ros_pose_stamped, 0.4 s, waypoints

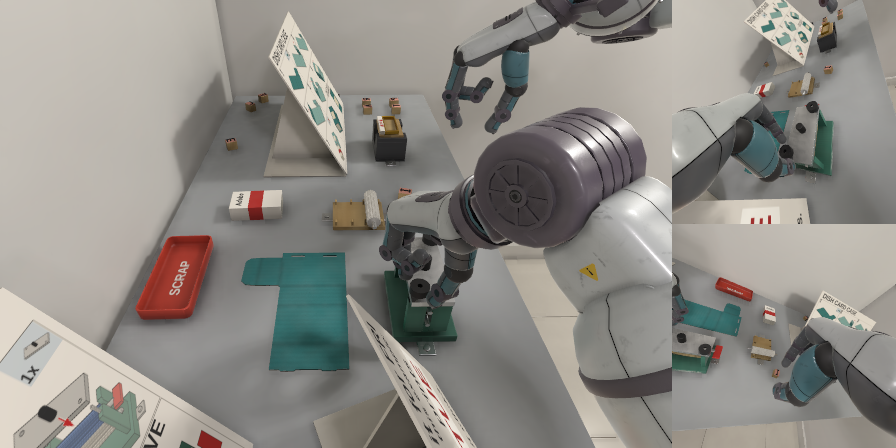R 660 -55 217, 0 0 -100, 100 0 0, 18, tips 22 31 153, 23 85 155, 8 55 93. L 677 223 113, -1 0 -100, -83 56 0, 18, tips 21 -31 153, 23 -84 154, 9 -55 93. Camera 652 580 482, 28 -73 -63, -93 -36 -1
right_pose: {position: {x: 0.6600, y: -0.0546, z: 0.2173}, orientation: {x: -0.707, y: -0.707, z: 0.000, w: 0.000}}
right_gripper: {position: 0.0184}
right_thumb: {thumb_x: 0.0215, thumb_y: 0.0311, thumb_z: 0.1531}
right_index: {index_x: 0.0229, index_y: 0.0849, index_z: 0.1547}
right_middle: {middle_x: 0.0084, middle_y: 0.0549, middle_z: 0.0929}
left_pose: {position: {x: 0.6769, y: 0.2233, z: 0.1132}, orientation: {x: 0.470, y: -0.883, z: 0.000, w: 0.003}}
left_gripper: {position: 0.0179}
left_thumb: {thumb_x: 0.0211, thumb_y: -0.0313, thumb_z: 0.1533}
left_index: {index_x: 0.0226, index_y: -0.0845, index_z: 0.1544}
left_middle: {middle_x: 0.0089, middle_y: -0.0547, middle_z: 0.0933}

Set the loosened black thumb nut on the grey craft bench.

right_pose: {position: {x: 0.6601, y: -0.0545, z: 0.2172}, orientation: {x: -0.707, y: -0.707, z: 0.001, w: 0.000}}
right_gripper: {position: 0.0188}
right_thumb: {thumb_x: 0.0212, thumb_y: 0.0309, thumb_z: 0.1526}
right_index: {index_x: 0.0228, index_y: 0.0853, index_z: 0.1548}
right_middle: {middle_x: 0.0083, middle_y: 0.0548, middle_z: 0.0930}
left_pose: {position: {x: 0.6771, y: 0.2232, z: 0.1131}, orientation: {x: 0.470, y: -0.882, z: 0.000, w: 0.004}}
left_gripper: {position: 0.0094}
left_thumb: {thumb_x: 0.0211, thumb_y: -0.0343, thumb_z: 0.1534}
left_index: {index_x: 0.0237, index_y: -0.0756, index_z: 0.1553}
left_middle: {middle_x: 0.0089, middle_y: -0.0547, middle_z: 0.0934}
